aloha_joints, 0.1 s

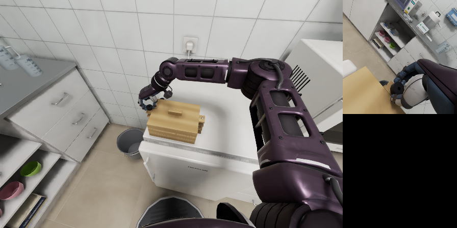R joints 95 30 -100 91 108 -48 -23, 511 17 113, 0 -1 -100, 20 98 -1, 21, tips 10 22 104, 20 55 105, 5 57 105, -9 36 47, -18 35 43. Torso joints 643. Base. Camera 129 -16 509, 63 -11 -77, -17 -99 0
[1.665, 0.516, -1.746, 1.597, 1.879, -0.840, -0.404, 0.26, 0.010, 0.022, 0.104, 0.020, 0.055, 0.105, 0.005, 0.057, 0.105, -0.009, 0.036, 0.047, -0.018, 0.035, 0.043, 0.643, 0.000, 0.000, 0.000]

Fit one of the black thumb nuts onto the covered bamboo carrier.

[1.786, 0.519, -1.903, 1.766, 1.505, -0.698, 0.337, 0.08, 0.014, 0.036, 0.101, 0.019, 0.050, 0.103, 0.005, 0.050, 0.103, -0.009, 0.035, 0.047, -0.018, 0.034, 0.044, 0.643, 0.000, 0.000, 0.000]
